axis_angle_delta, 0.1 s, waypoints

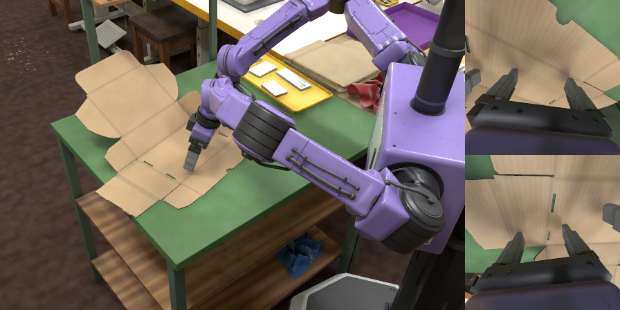R 567 -222 33, 28 -2 -96, 15 99 2, 76. L 563 -55 30, 29 -1 -96, 3 100 -1, 94. Base. Camera 226 894 884, 18 -74 -65, -96 -26 3

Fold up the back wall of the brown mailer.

right position: 2.9 -0.4 1.2; rotation: 0.21 0.91 -0.37 23.6
left position: 1.7 0.0 -1.0; rotation: -0.04 -1.00 0.00 9.7
base: 0.0 0.0 0.1
